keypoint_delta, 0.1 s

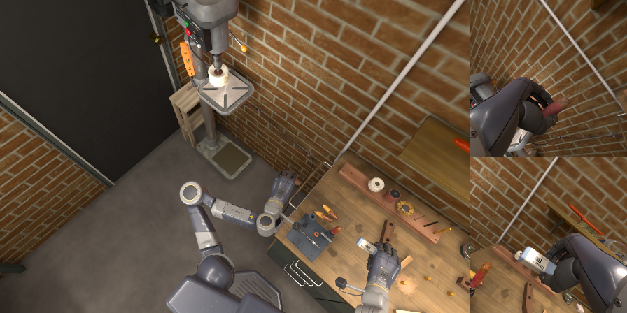R 458 962 105, 30 82 49, 43 -57 70, 24, tips 15 28 124, 21 67 125, 4 67 125, -13 66 121, -28 64 109. L 212 1033 390, 32 71 63, -32 71 -63, 18, tips 15 -30 124, 21 -63 125, 4 -63 125, -13 -61 121, -28 -60 110. Base. Camera 1295, -1 90 43, 100 1 0

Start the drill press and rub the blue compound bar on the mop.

R500500500507491510494508489t500531488i499483494m500493498r500495499l500500500 L500500500505489508496510490t502469487i500518493m500509496r501504499l500500500 B500510499
